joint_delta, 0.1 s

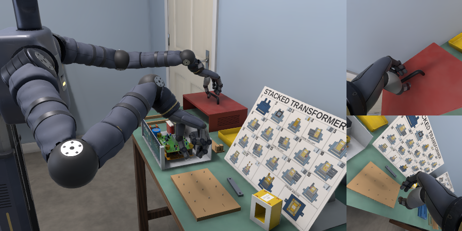R joints 37 64 -38 128 36 -91 42, 480 -329 972, 0 -30 -96, 100 0 0, 21, tips 15 29 125, 23 64 126, 6 65 125, -10 40 66, -21 39 60. L joints 69 30 -63 60 41 -57 38, 767 263 945, 13 1 -99, -98 -11 -13, 29, tips 15 -25 125, 21 -69 125, 4 -69 125, -13 -70 122, -28 -71 109. Torso joints 707. Base. Camera 244 -1077 1397, 22 90 -37, 97 -24 -2

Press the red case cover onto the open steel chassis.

R500500500500500500500499t500500500i500500500m500500500r500501500l500500500 L486495499490490517503501t500501500i500500500m500500499r500500500l500500500 B500500500
